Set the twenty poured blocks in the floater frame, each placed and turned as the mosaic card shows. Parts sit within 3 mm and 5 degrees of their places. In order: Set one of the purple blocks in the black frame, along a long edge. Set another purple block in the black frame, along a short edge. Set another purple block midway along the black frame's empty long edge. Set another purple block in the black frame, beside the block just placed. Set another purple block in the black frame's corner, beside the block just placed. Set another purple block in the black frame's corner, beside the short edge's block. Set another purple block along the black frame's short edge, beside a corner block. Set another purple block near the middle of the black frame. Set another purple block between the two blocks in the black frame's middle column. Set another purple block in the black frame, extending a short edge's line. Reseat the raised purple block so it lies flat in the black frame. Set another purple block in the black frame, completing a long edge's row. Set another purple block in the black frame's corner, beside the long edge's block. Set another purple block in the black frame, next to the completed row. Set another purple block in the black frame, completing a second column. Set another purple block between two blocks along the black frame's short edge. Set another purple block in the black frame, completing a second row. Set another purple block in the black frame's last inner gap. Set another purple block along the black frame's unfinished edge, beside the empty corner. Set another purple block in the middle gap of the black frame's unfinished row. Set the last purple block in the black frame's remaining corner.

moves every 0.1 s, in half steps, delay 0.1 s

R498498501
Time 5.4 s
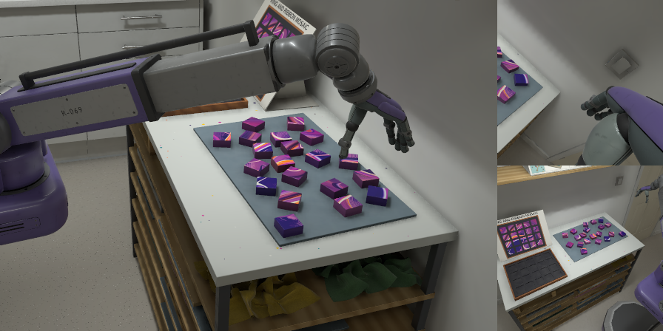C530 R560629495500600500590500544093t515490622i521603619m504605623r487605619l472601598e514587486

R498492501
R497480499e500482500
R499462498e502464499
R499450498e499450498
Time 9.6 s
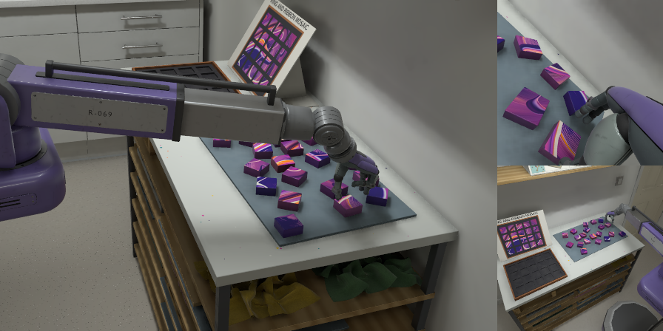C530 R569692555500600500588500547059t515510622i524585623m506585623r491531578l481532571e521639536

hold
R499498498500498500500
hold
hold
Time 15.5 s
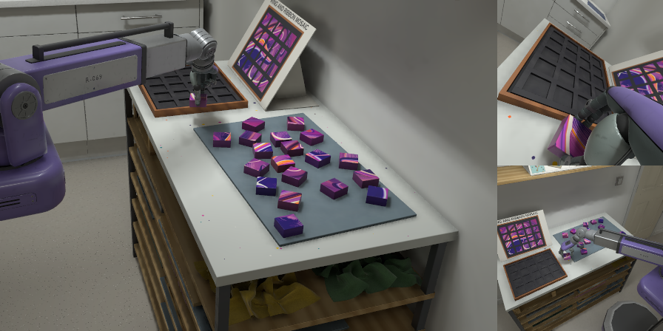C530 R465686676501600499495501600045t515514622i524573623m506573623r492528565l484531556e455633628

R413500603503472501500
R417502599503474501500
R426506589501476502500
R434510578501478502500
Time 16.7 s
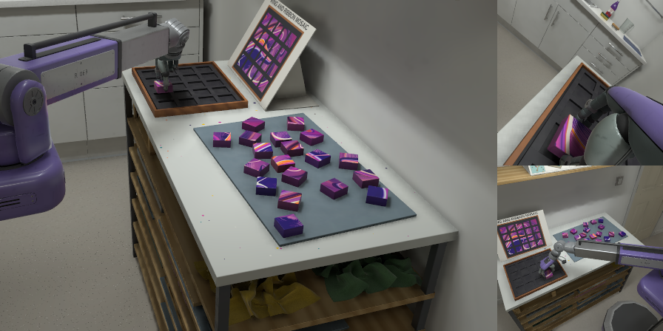C530 R438692707500600500467500594045t515514622i524573623m506573623r492528565l484531556e441638659

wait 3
R501496497
hold
hold
R501498497
hold
hold
R496506497
R495516496500498500500
R495520496
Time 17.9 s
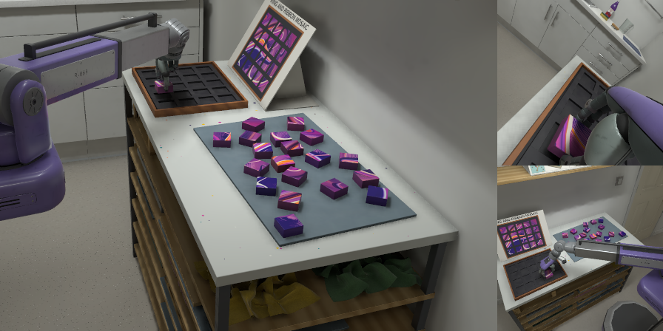C530 R438693707500600500467500594045t515514622i524573623m506573623r492528565l484531556e441640659

R498518497
R499514498
R499512498
hold
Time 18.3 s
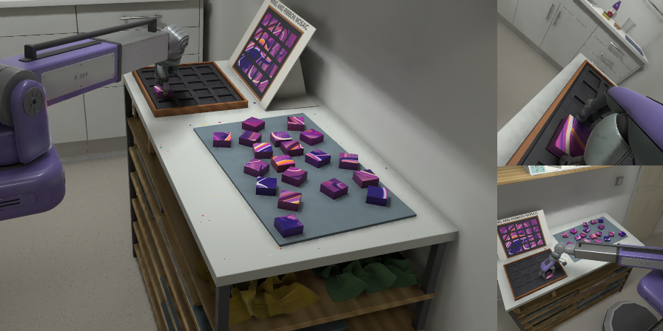C530 R438697707500600500466500594045t515514622i524573623m506573623r492528565l484531556e441643659

hold
R501498497
hold
hold
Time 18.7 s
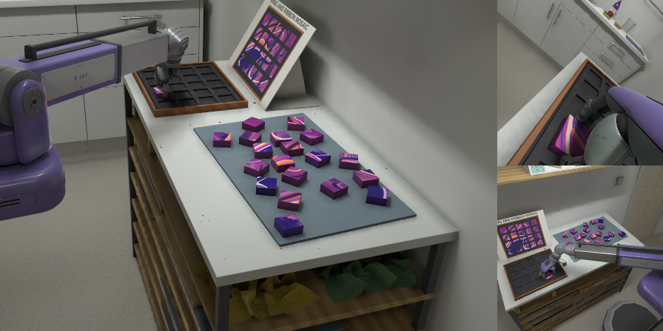C530 R438698707500600500466500594045t515514622i524573623m506573623r492528565l484531556e441644659

R499500498t500513498i500493499m500493498r500500499
R501504497t499500500i500499500m500499500r500500499l500500499
Rt500499500i500501500m500501500r499500500l499500500
Rr499500500l500500501
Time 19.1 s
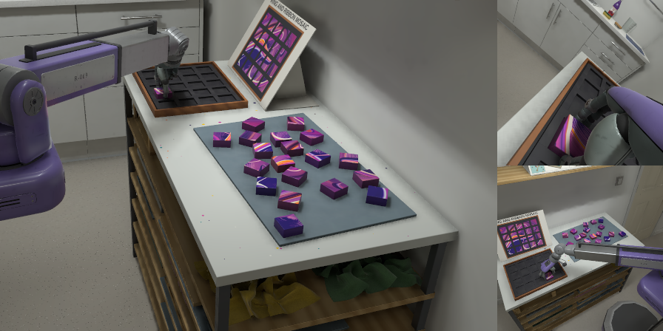C530 R438698707500600500466500594047t515513623i524574623m506574623r492528565l483531556e441644659

Rt500499500i500501500m500501500r500500501l500500501
R499498498r501500500
R499492498t500495500i500505500m500505500l501500501
R499484498t500492499i499511499m500511499r500500503l500499505
R499472498t500495499m500509499r499502509l500501509
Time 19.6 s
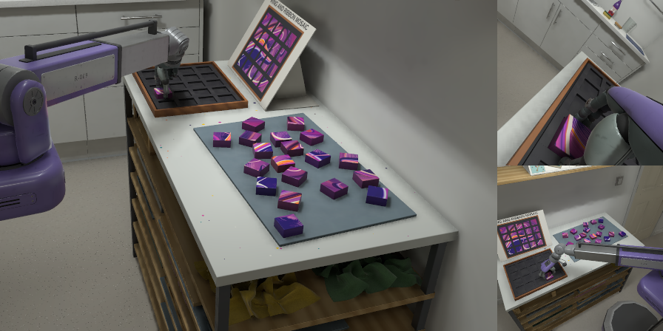C530 R438697707500600500466500594058t515508623i524580623m506580623r493528566l483531558e441643659

R503462496t500500499i500505500l499500507
R512462484500504500500t500503500r499501505
R528468468500508500500t500504500r500501503l500500505
R550476442500514500500r500501504l500502506
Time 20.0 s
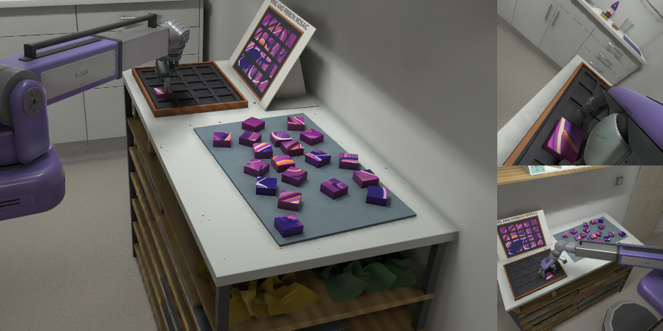C530 R441690704500600500469500595062t515508622i524585623m506586622r492530574l482531565e442637656

R569482423500520500500r500501503l500501503
R582486409500524500500l500501502
R588490403500526500500l500501502
R590494399500526500500
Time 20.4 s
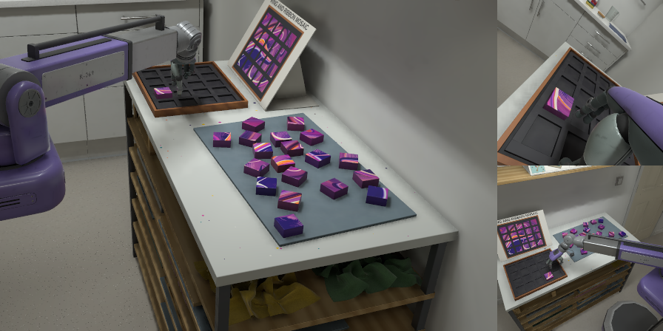C530 R456688688500600500484500599061t515510622i524585623m506586622r492531578l482532569e452635639

R590496399500526500500
R590498399499526498500
R590498399497526499500
R592498398497526499500
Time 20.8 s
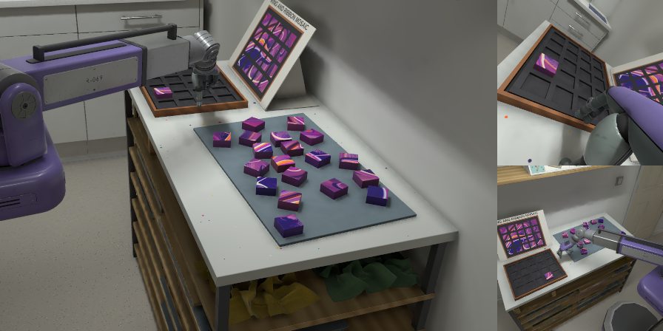C530 R475687668500600500502500600061t515510622i524585623m506586622r492531578l482532570e462635620

R590498399499526498500
R589500400499526498500
R590500399499526498500
R591498401499526498500
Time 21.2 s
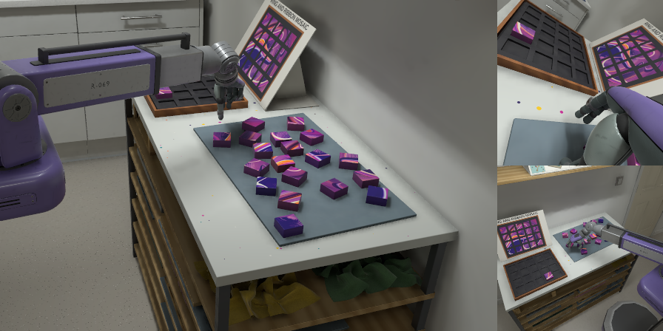C530 R493688648500600500520500598061t515510622i524585623m506586622r492531578l482532570e473635603

R591498401500526500500
R591498401498526501500
R590500399497526499500
R592498398499528498500
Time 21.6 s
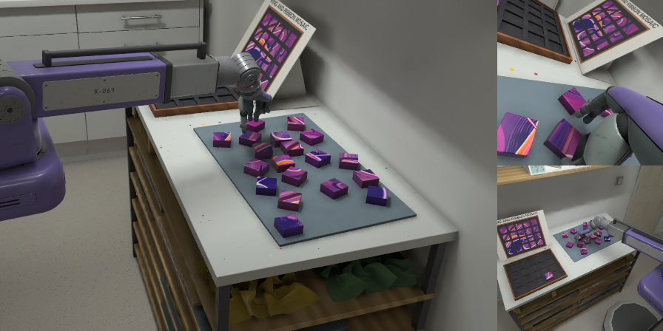C530 R512688628499600500538500593061t515510622i524585623m506586622r492531578l482532570e484635587

R590498399499528498500
R592498398499526498500
R592498398499526498500
R592498398499526498500
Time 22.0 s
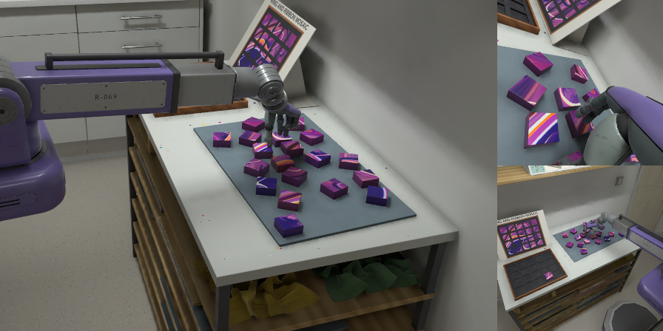C530 R531687608500600500554500584061t515510622i524585623m506586622r492531578l482532570e496635572

R590498399499528498500
R590500402499526498500
R585504407499524498500
R579508415497522499500
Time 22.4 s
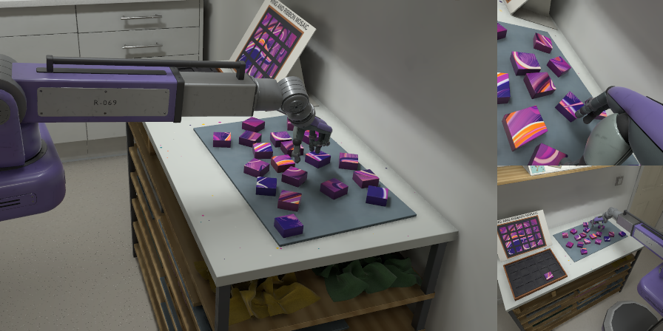C530 R549688588500600501569500573061t515510622i524585623m506586622r492531578l482532570e509635558

R568512425497520499500
R554516440500516500500
R539518455500512500500
R524516473499508498500
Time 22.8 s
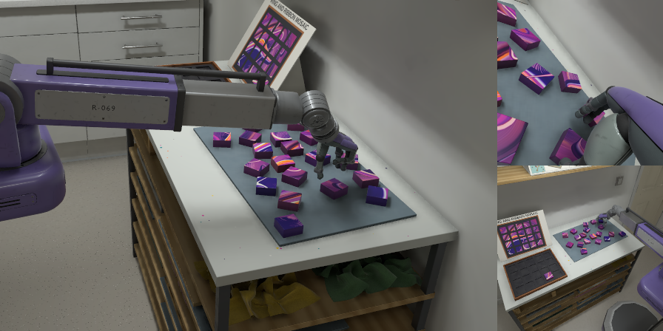C530 R561691576499600500576500564061t515510622i524585623m506586622r492531578l482532570e518638550

R515514485
R503508494499502498500
R499502498
hold
